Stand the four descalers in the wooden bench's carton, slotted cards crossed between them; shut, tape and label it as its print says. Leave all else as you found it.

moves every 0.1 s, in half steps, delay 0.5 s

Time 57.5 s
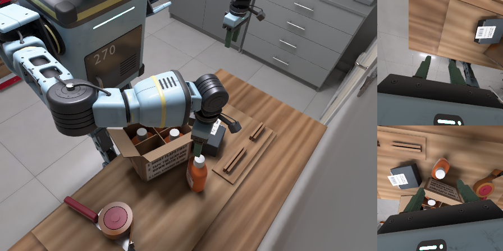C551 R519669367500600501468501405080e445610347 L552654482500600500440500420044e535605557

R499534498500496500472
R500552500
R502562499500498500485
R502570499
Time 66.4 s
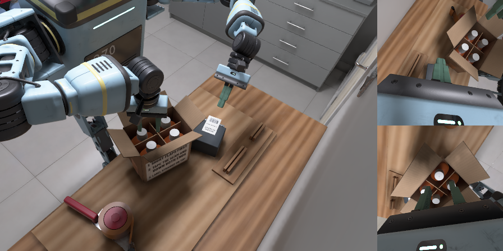C551 R478666377500600500400500501044e417597333 L537665403467573439411498545000e550618513

B499503497
B497507491
B495513485
B493518479
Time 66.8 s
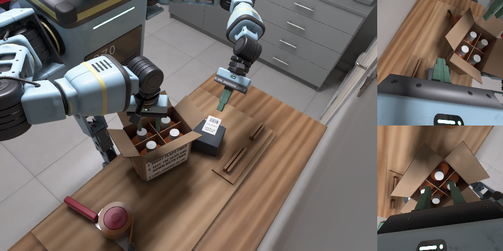C551 R478666377500600500400500500044e417597333 L537665401465571438413500549000e550620511

B491523473
B490527469
B489530465
B488533461
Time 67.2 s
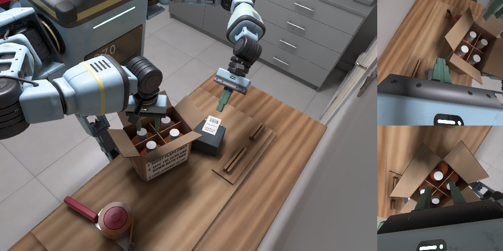C551 R477666378500600500400500502044e416597335 L536665401464571439414500551000e551620511

B487535458
B487536457
B486537457
B486537457
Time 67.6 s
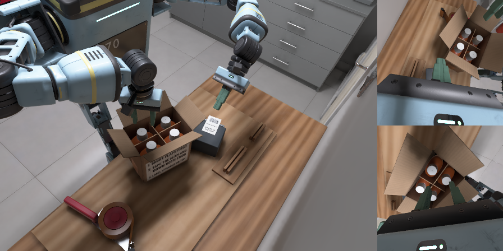C551 R473666385500600500401500511044e409597346 L534665403459571442418500558000e557620511

B487536458
B488534460
B489531464
B490527467
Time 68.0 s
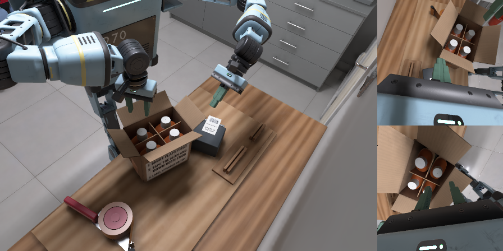C551 R468666395500600500403500523044e399597364 L530665405452571448426500568000e567620510

B491523472
B492519477
B494515483
B496510488
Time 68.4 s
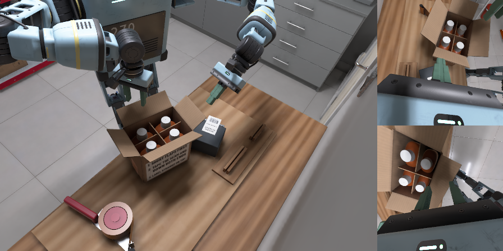C551 R465666406500600500406500535044e392597385 L528665409446571454436500576000e578620507

hold
hold
hold
hold
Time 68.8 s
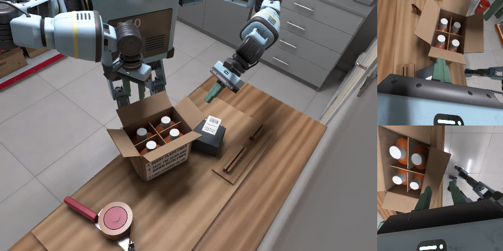C551 R463666414500600500410500543044e389597399 L526665411443571459442500581000e584620505

hold
hold
R501500502
R503502505503502498500
